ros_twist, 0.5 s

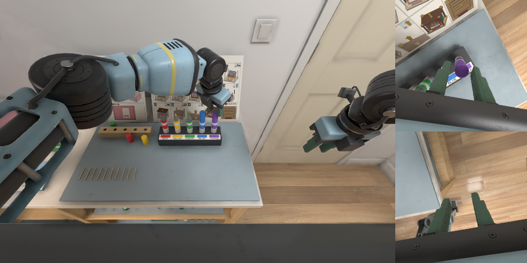R 397 -333 1016, 17 0 -99, 0 -100 0, 36. L 600 -69 971, 18 -19 -97, -71 -71 0, 36. Base. Head 0 50. Camera 139 0 1396, 64 0 -77, 0 -100 0

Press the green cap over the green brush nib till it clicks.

right_twist: {linear: {x: 0.000, y: 0.000, z: 0.000}, angular: {x: 0.00, y: 0.00, z: 0.00}}
right_gripper: {position: 0.036}
left_twist: {linear: {x: 0.023, y: 0.200, z: 0.078}, angular: {x: 0.03, y: 0.06, z: 0.33}}
left_gripper: {position: 0.032}
cmd_vel: {linear: {x: 0.000, y: 0.000}, angular: {z: 0.000}}
head: {pan: 0.00, tilt: 0.00}
